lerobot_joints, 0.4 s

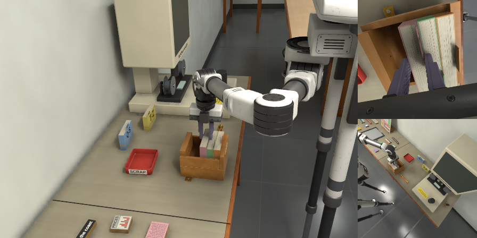R joints -81 96 93 139 89 83 31, 556 65 137, 1 1 -100, -100 -3 -1, 24. Torso joints 685. Base. Camera 343 1105 821, 25 -83 -50, -97 -25 -6
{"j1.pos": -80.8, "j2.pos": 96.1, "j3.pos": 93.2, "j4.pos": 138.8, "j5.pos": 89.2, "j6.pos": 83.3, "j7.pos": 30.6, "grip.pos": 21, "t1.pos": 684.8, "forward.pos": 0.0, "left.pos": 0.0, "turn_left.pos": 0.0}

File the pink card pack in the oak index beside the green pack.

{"j1.pos": -80.7, "j2.pos": 96.1, "j3.pos": 93.2, "j4.pos": 138.6, "j5.pos": 88.6, "j6.pos": 83.5, "j7.pos": 30.8, "grip.pos": 35, "t1.pos": 684.8, "forward.pos": -0.1, "left.pos": 0.0, "turn_left.pos": 0.0}
